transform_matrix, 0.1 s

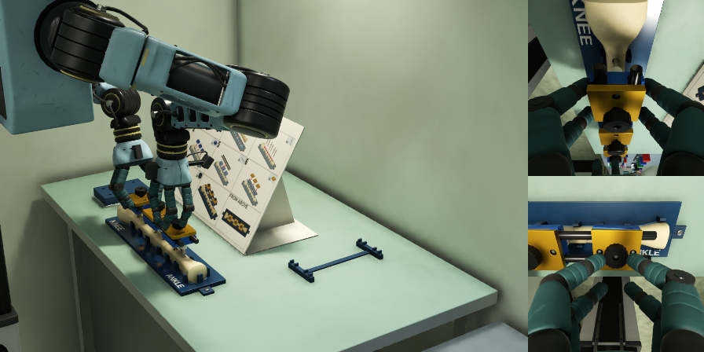R 281 -21 119, -8 0 -100, 1 -100 0, 21, tips 19 -18 132, 19 19 132, -19 17 131, -19 -18 131. L 298 170 85, 1 -34 -94, 100 1 1, 47, tips 19 32 131, 19 -31 131, -19 -31 131, -19 32 131. Base. Camera -315 -1367 795, 48 79 -37, 85 -52 0
right matrix: 0.996 0.014 -0.083 0.281 0.014 -1.000 0.002 -0.021 -0.083 -0.003 -0.997 0.119; gripper: 0.021; thumb: 0.019 -0.018 0.132; index: 0.019 0.019 0.132; middle: -0.019 0.017 0.131; ring: -0.019 -0.018 0.131
left matrix: -0.006 1.000 0.008 0.298 0.941 0.008 -0.339 0.170 -0.339 0.005 -0.941 0.085; gripper: 0.047; thumb: 0.019 0.032 0.131; index: 0.019 -0.031 0.131; middle: -0.019 -0.031 0.131; ring: -0.019 0.032 0.131
base: 0.000 0.000 0.000

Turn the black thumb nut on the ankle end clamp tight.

right matrix: 0.996 0.013 -0.083 0.281 0.014 -1.000 0.001 -0.022 -0.083 -0.003 -0.997 0.119; gripper: 0.005; thumb: 0.019 -0.015 0.130; index: 0.019 0.012 0.129; middle: -0.019 0.012 0.129; ring: -0.019 -0.013 0.129
left matrix: -0.006 1.000 0.008 0.298 0.941 0.008 -0.338 0.170 -0.338 0.005 -0.941 0.086; gripper: 0.031; thumb: 0.019 0.022 0.129; index: 0.019 -0.016 0.127; middle: -0.019 -0.014 0.127; ring: -0.019 0.015 0.127
